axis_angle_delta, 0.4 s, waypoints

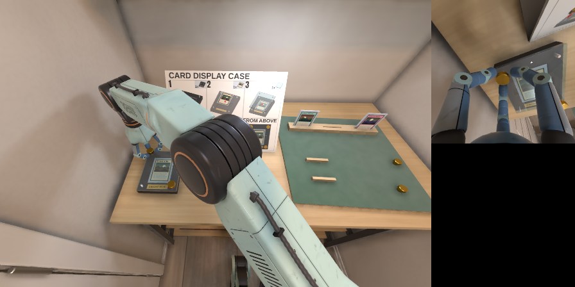R 412 492 51, 1 0 -100, -75 -66 0, 29, tips 0 -22 147, 20 12 147, -19 11 146. Base. Camera 55 216 571, 62 5 -79, 8 -100 0

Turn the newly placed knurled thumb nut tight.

position: -0.1 0.0 0.0; rotation: 0.00 0.00 -1.00 23.8; gripper: 0.7; thumb: 0.0 0.7 0.0; index: -0.5 -0.3 -0.1; middle: 0.5 -0.3 0.0
